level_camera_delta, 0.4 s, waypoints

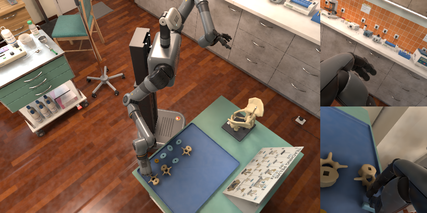R -114 1354 443, 3 100 1, 21 1 -98, 0, tips 13 42 121, 24 51 125, 6 44 66, -13 42 59. L 449 1034 1245, 85 51 -15, -17 0 -99, 72, tips 17 -2 123, 28 -91 124, 6 -90 125, -17 -91 121. Base. Camera 1389, -3 82 57, 100 3 0

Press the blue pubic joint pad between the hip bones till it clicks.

R500500500500500500500t501494502i500502501m500500509r500499508 L500500500500500500501t500500500i500500500m500500500r500500500 B500500500
